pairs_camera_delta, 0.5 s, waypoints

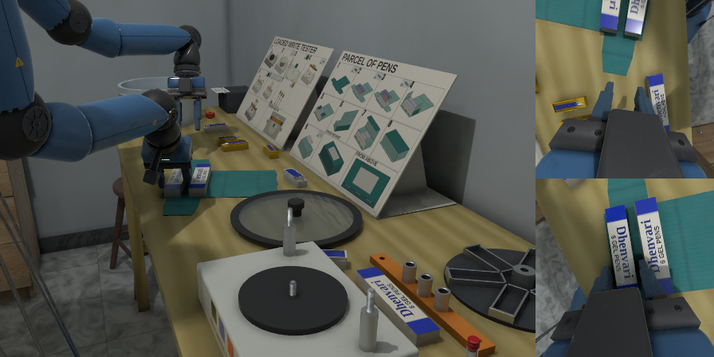R -204 3 1080, 0 58 82, 100 -1 1, 48. L -206 -136 1274, 2 100 -2, -100 2 0, 38. Base. Camera 413, -1 -93 -36

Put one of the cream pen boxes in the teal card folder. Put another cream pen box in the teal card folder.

R: position x=+1 y=-15 z=-5 grip=+30 | L: position x=+0 y=+0 z=+0 rotation rx=+0.1 ry=+0.0 rz=+0.0 | base forward=+0 left=+0 turn_left=+0.0
